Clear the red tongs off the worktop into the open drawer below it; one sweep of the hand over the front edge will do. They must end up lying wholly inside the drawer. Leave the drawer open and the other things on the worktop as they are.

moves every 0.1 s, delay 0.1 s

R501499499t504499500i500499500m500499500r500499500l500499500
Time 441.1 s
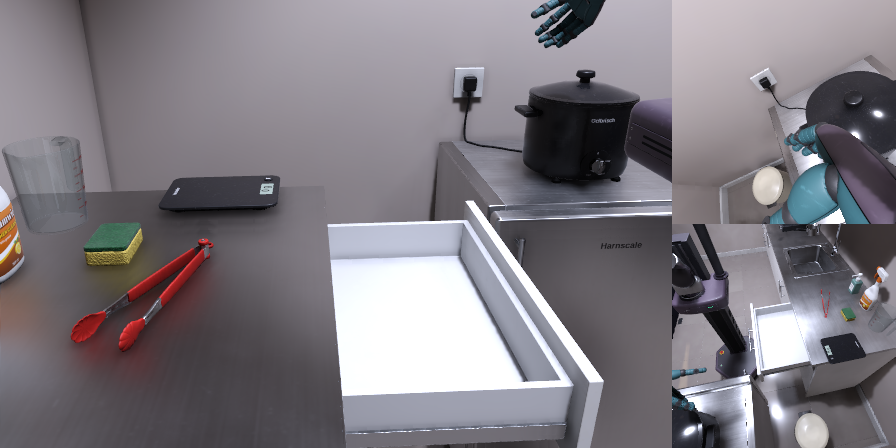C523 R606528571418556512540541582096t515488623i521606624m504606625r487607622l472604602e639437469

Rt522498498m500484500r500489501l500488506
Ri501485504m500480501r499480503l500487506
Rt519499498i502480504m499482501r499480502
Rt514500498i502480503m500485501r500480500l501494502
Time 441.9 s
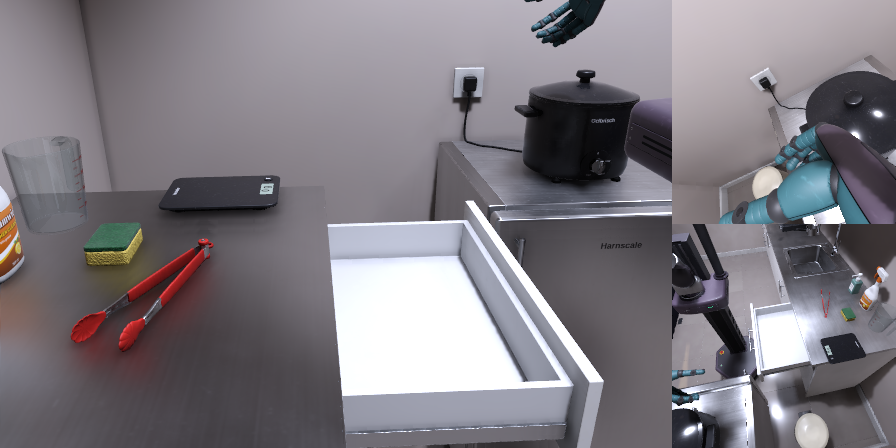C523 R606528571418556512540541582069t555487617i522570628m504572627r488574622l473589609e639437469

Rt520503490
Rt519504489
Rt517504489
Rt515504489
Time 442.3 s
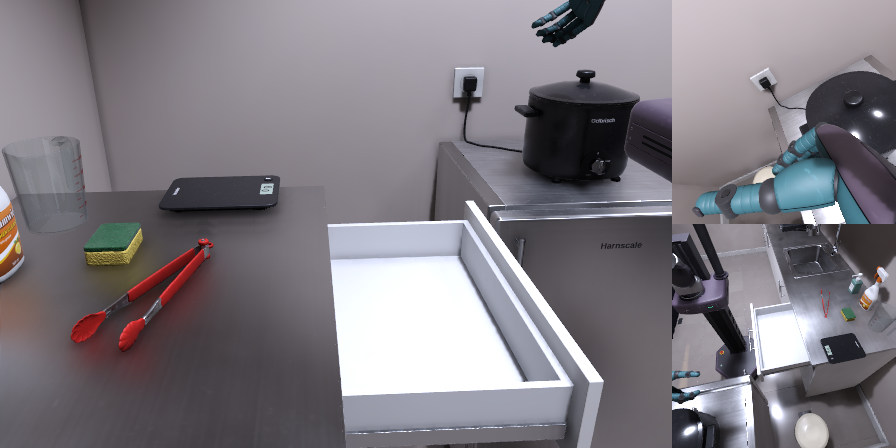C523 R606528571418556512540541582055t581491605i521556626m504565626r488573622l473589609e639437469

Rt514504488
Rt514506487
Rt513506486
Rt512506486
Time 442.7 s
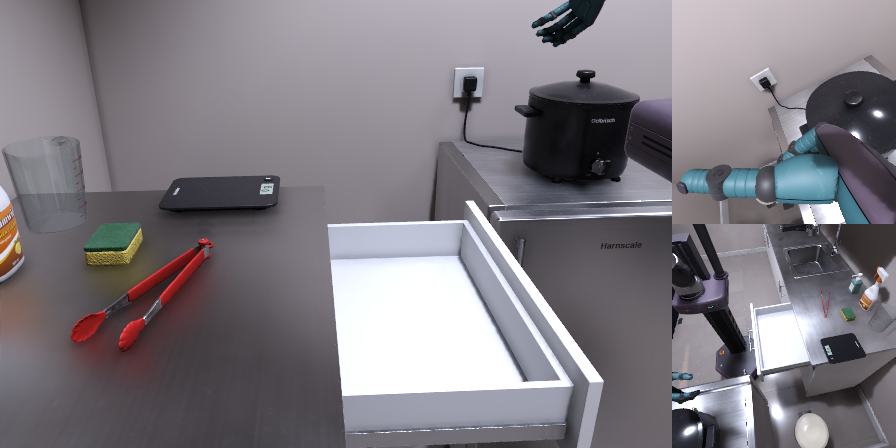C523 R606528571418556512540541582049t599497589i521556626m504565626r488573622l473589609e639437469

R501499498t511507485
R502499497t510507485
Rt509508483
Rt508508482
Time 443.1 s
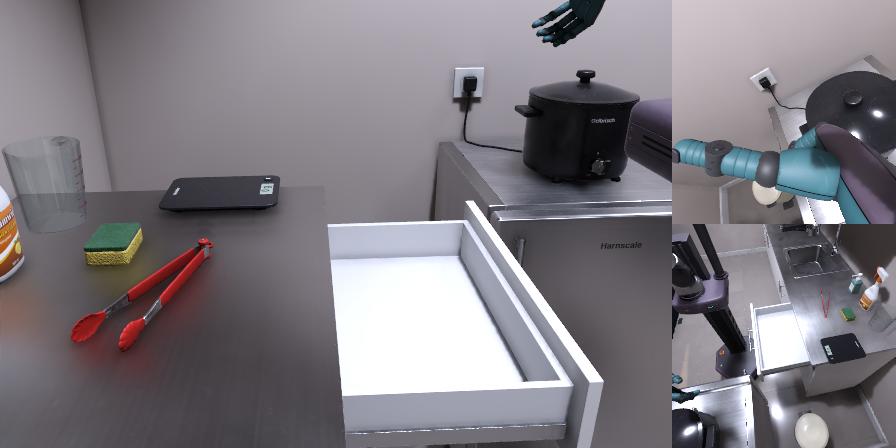C523 R606528570418556512540541582040t613505570i521556626m504565626r488573622l473589609e639437469

R501499499t507508482
Rt505508484
Rt503507487
R501500499t502505492
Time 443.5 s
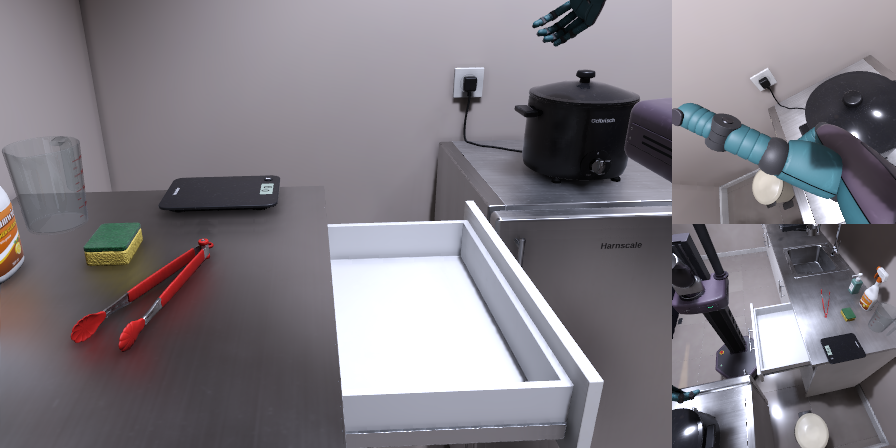C523 R606528570418556512540541582030t622516548i521556626m504565626r488573622l473590609e639437468

R501505499e500506500
R501513499e500515500
R501523499e500523501
R501529499e501528502
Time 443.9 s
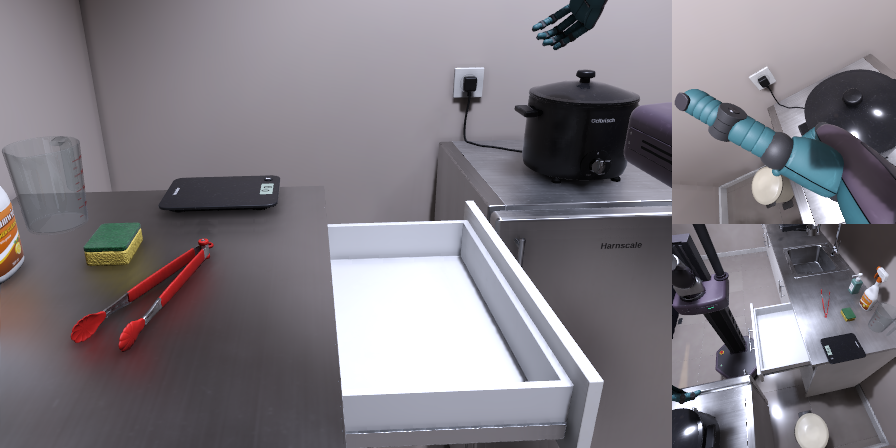C523 R606531570418556512540541582026t623519542i521556626m504565626r488573622l472589609e639439469

R501532499e501530503
R501530498e500529501
R500523498e499527498
hold
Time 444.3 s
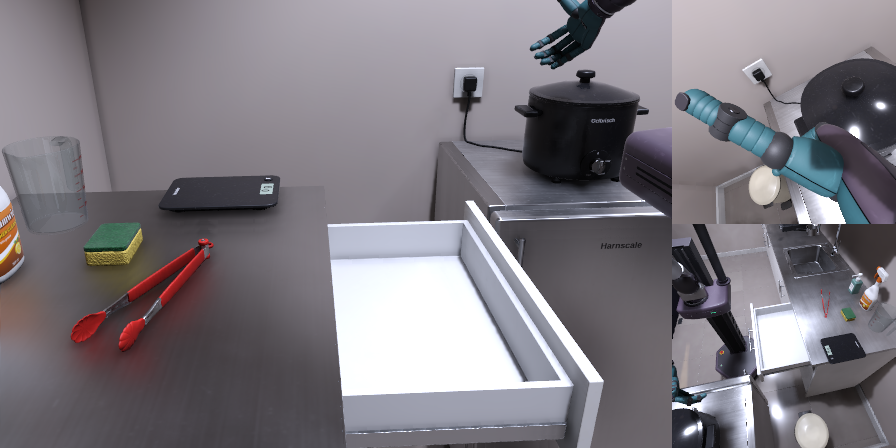C523 R606541570418556512540541582026t623519542i521556626m504565626r488573622l472589609e639448469

hold
R501500499
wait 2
R501500499
R497501499501499500500
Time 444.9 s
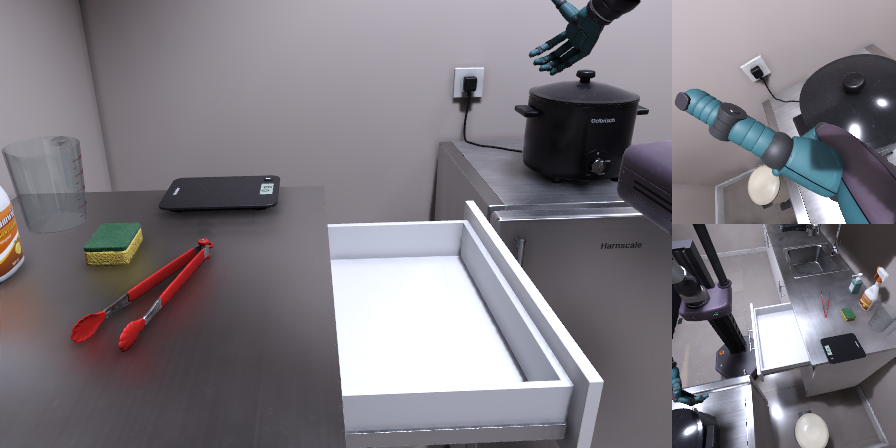C523 R606543570418556512540541582026t623519542i521556626m504565626r488573622l472589609e639452468

R487503500501496498500
R471507501502493496500
R453511502504488494500
R434515500506484492500
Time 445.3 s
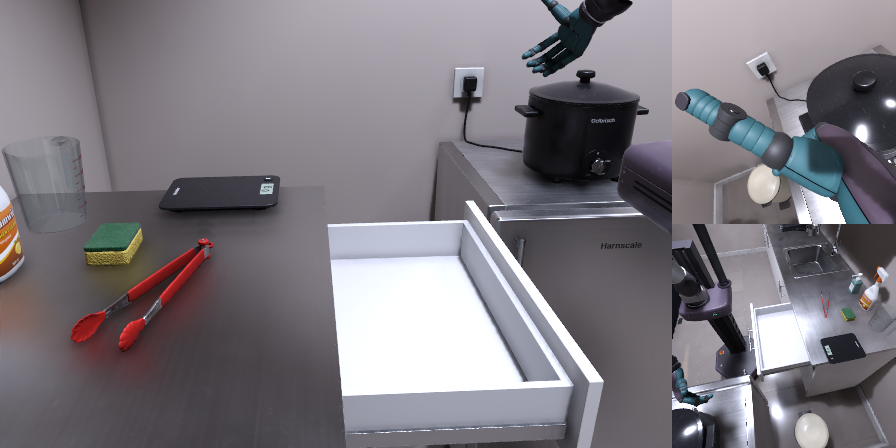C523 R601545571419558509537539584026t623519542i521556626m504565626r488573622l472589609e638453470

R415519497508480491500
R396522491510476490500
R378525482512473490500
R363526469515470491500
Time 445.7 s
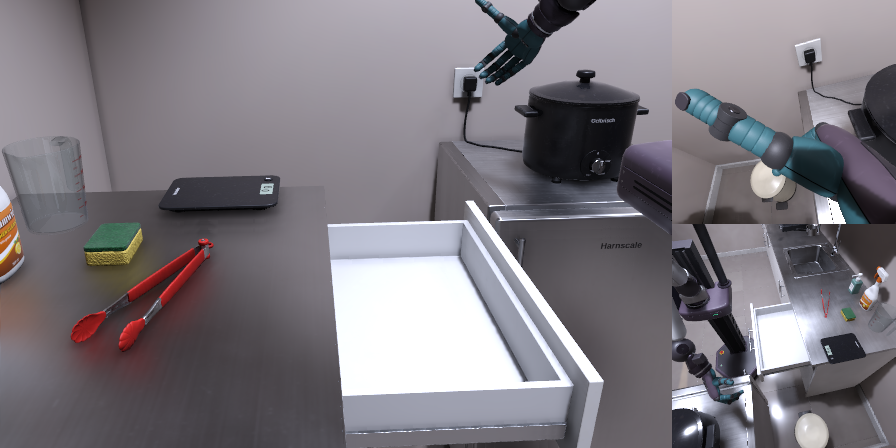C523 R573551570425566496520528594026t623519542i521556626m504565626r488573622l472589609e631457476

R351527454517468492500
R343527436519467494500
R338526418520466497500
R338525399521466501500
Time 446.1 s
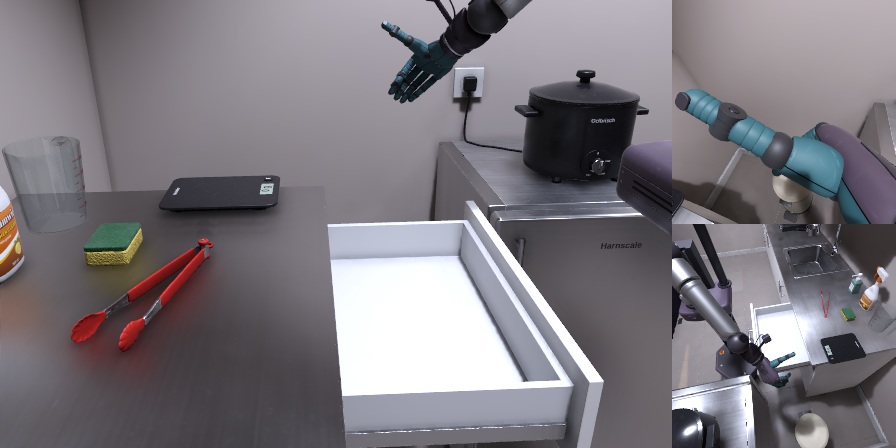C523 R525561556436575484487510599026t623519542i521556626m504565626r488573622l472589609e614467483

R344523381521468504500
R354521366521470507500e431554485
R368518355520472509500
R385517348518475511500
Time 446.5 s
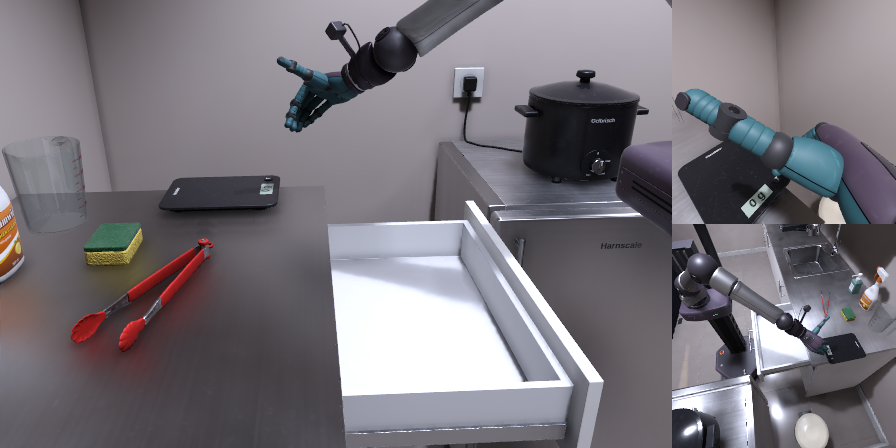C523 R474569520441578479452488587026t623519542i521556626m504565626r488573622l472589609e591482482

R403515346516478512500
R421515349514481513500e447557456
R439514356512483513500e455555455
R455514368510486512500e463552454
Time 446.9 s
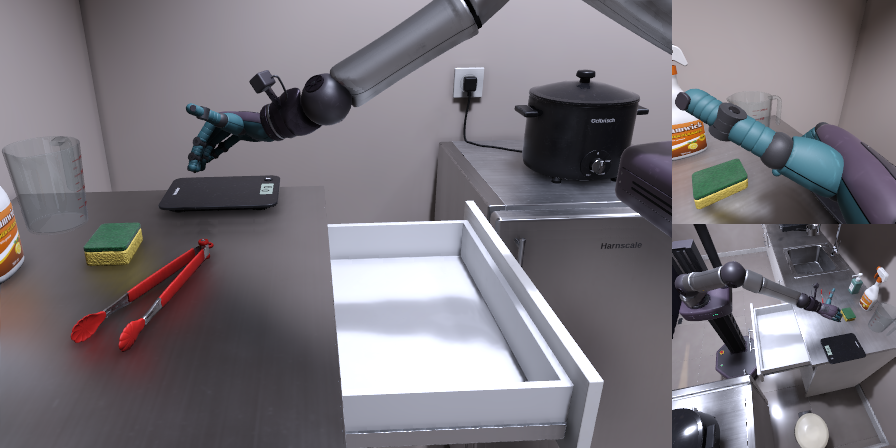C523 R441574471438575477435467569026t623519542i521556626m504565626r488573622l472589609e571499469

R468513382508489511500e470547453
R478512397506492510500e477542455
R487511415505494508500e482536461
R493509433504495506500e488529469
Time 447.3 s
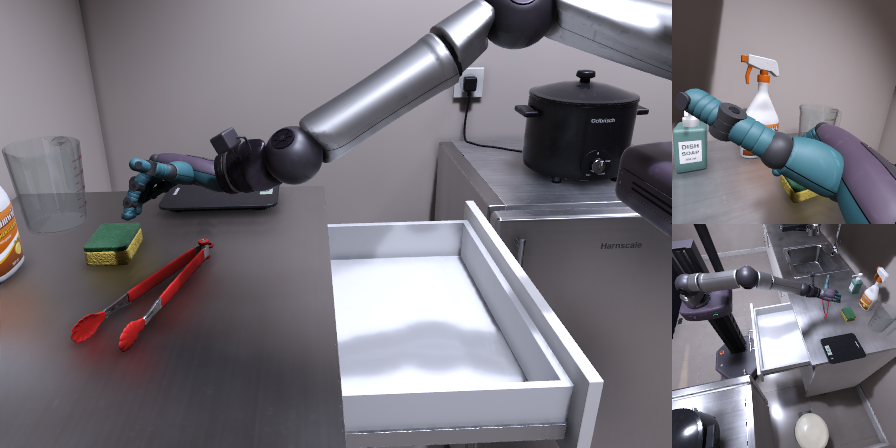C523 R429579434432570476432453557026t623519542i521556626m504565626r488573622l472589609e560514455

R497507451503497505500e492523476
R499504469502498503500
R500502483
hold
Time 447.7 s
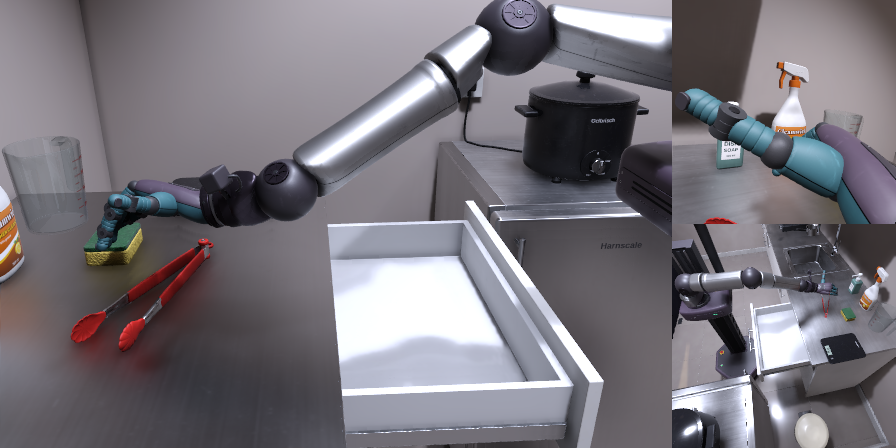C523 R427581419430567476432448552026t623519542i521556626m504565626r488573622l472589609e557521446

hold
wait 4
R502499501
hold
hold
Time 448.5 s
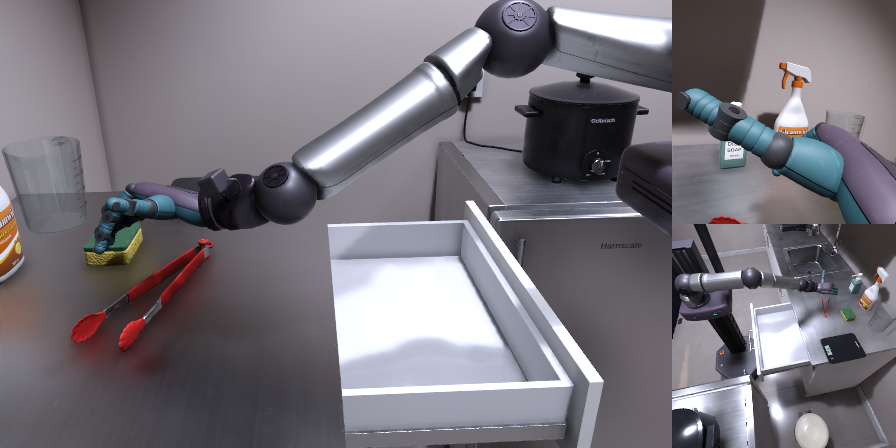C523 R427581418430567476432448552026t623519542i521556626m504565626r488573622l472589609e557521446

hold
R498509497499501500500
R495520495498502500500
R494531493
R495535494
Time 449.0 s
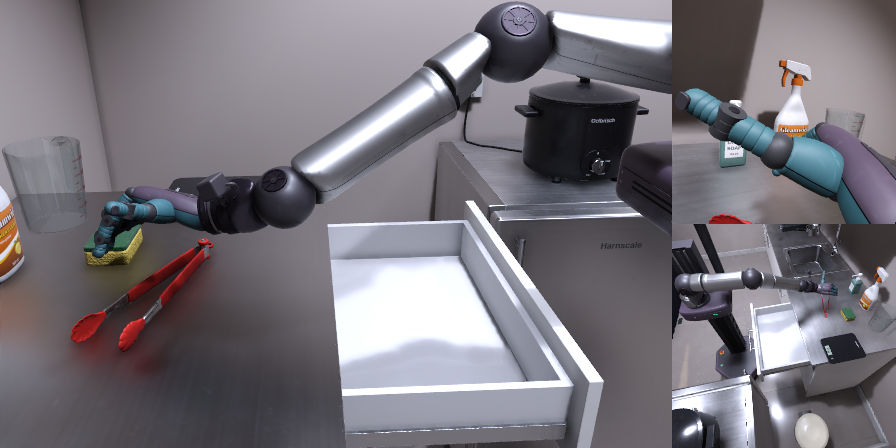C523 R426584417430567476433449553026t623519542i521556626m504565626r488573622l472589609e556524444

R497535496
R500532498
R503525499
R507518499
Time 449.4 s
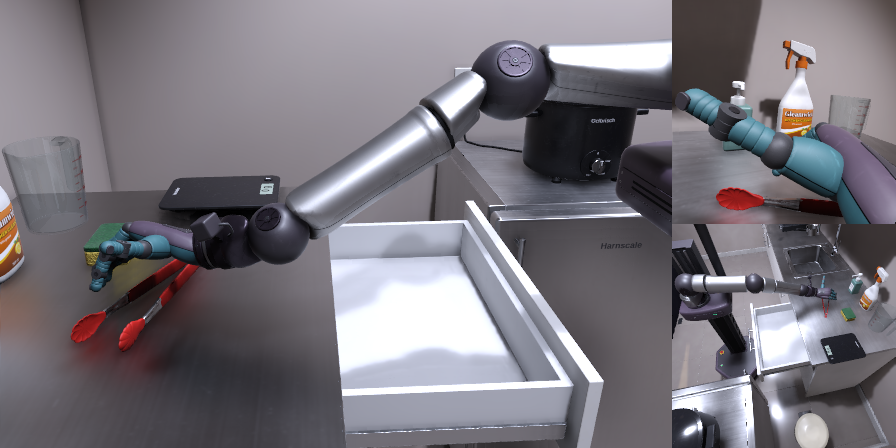C523 R425595416430567476433449554026t623519542i521556626m504565626r488573622l472589609e555535439

R512510499500498501500
R519505498500496500500
R529501498500495500500
R538500499500493500500
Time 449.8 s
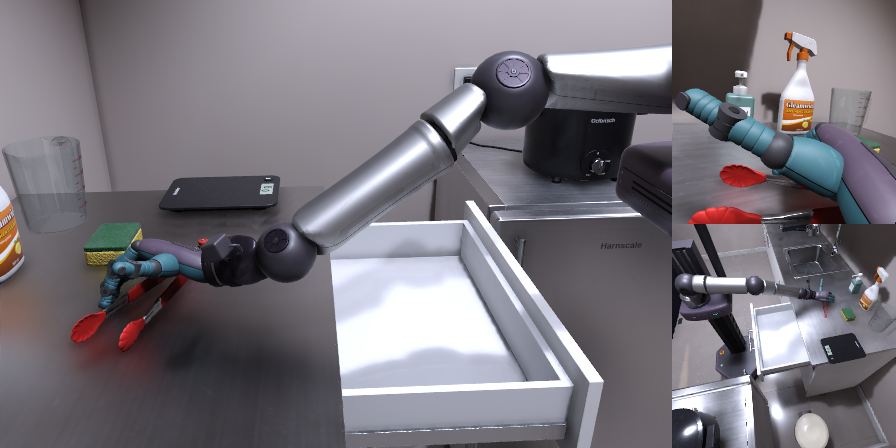C523 R427600415430567475433449553026t623519542i521556626m504565626r488573622l472589609e555536440

R546499502500493500500i499499499
R552499505500492499500i499498499
R554498509500493499500i499498499
R555499512500493499500i499498499l499500500
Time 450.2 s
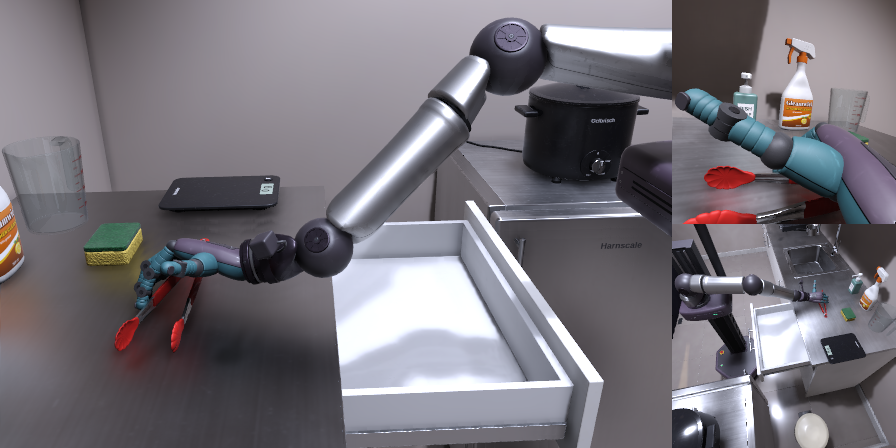C523 R441600415432567470429449548026t623519542i521556625m504565626r488573622l472589609e558527452

R554499516500495499500i500499500l497499501e517480541
R553499518500496498500e518482539
R552499520500497498500i501501501l496500500e519482536
R551500521l495504499
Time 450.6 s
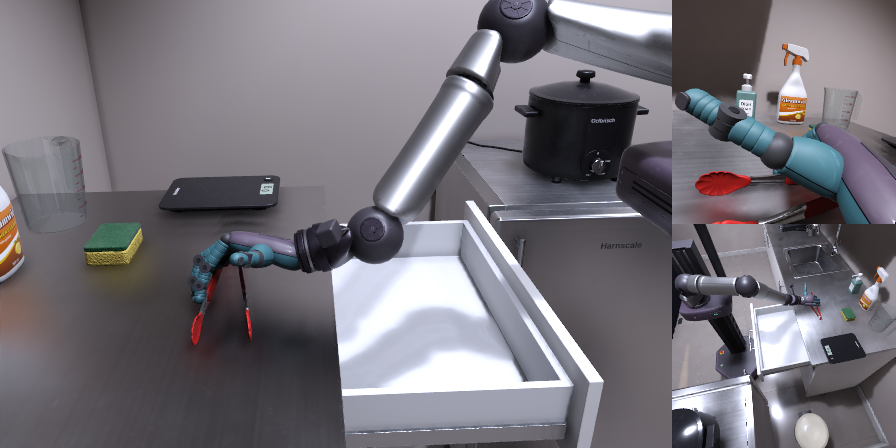C523 R458600419435568467425449543025t623519542i520555625m504565626r488573622l471589609e563519465

R551501522l494506498
R550501523499499498500l494506498
R550501524499500498500i500498499l494504498
R550501525499501498500i500497498l494499500
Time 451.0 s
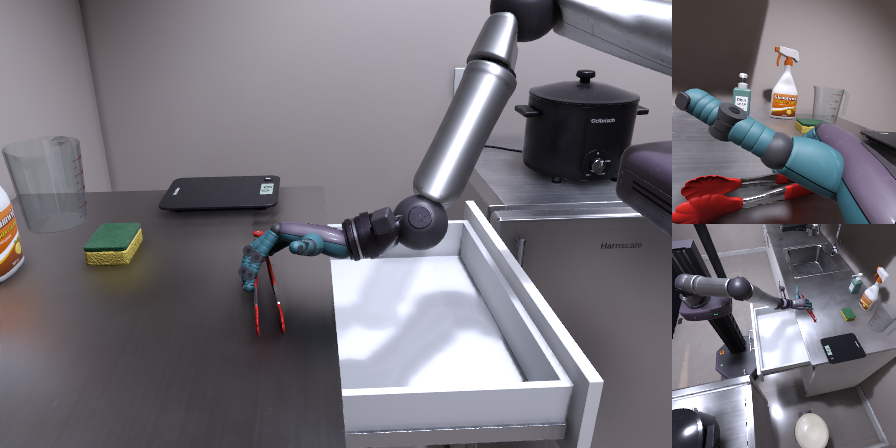C523 R476600427436569465424450541027t623519542i521557626m504565626r488573622l466596607e571512477

R549499523500502499500i500498499l497500500
R549499522500502499500i500501500
R550501522500503498500l497501500
R549500522l497500500
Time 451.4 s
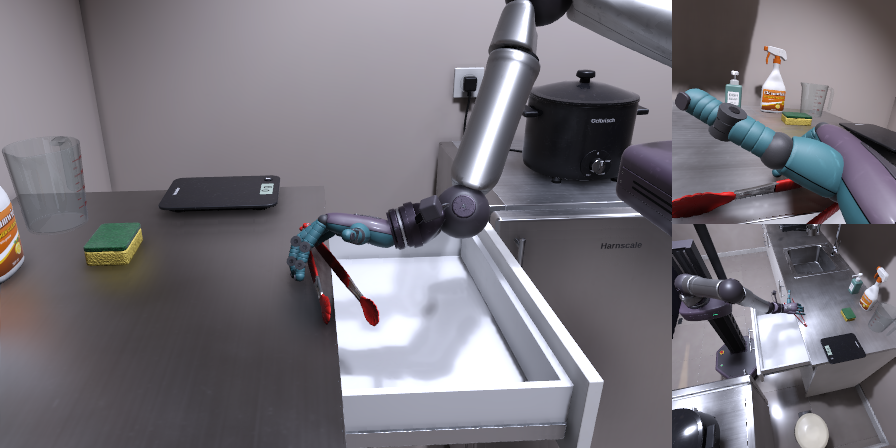C523 R490600433437570466424452543025t623519542i521554625m504565626r488573622l463595607e577509483

R547500520500503499500l497500500
R544499518500503499500
R537500514500503499500
R529499510500503499500
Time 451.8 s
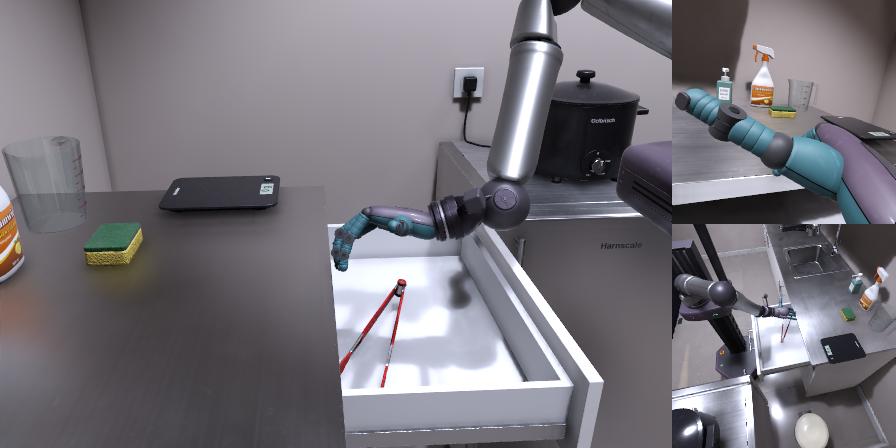C523 R507600441437571469424453546026t623519542i521555625m504565626r488573622l460595607e585505490

R519500506
hold
hold
hold
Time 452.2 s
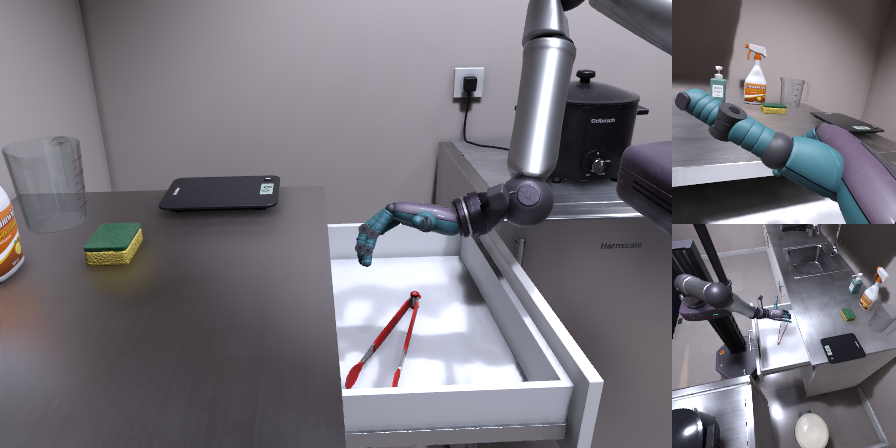C523 R513600443437571470425453547026t623519542i521555625m504565626r488573622l460595607e586505492

R501499499
hold
hold
hold
R500499498
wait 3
R507492500500503500500t496494516i500515502m500517500r500515500l509497502
